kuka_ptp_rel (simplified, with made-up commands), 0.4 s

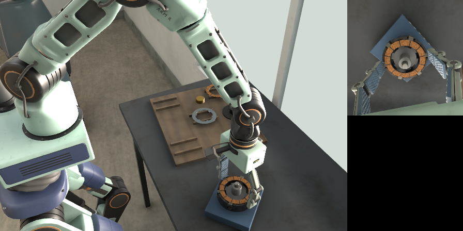R joints 41 45 9 106 -13 30 -33, 427 -265 77, 0 0 -100, -18 98 0, 102. Torso joints 349. Base. Camera 94 -702 800, 27 71 -65, 92 -39 -5

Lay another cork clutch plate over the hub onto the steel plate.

PTP_REL {A1 -0.29, A2 1.28, A3 -0.33, A4 -0.29, A5 -0.20, A6 -1.00, A7 0.20}
GRIP(99.9)
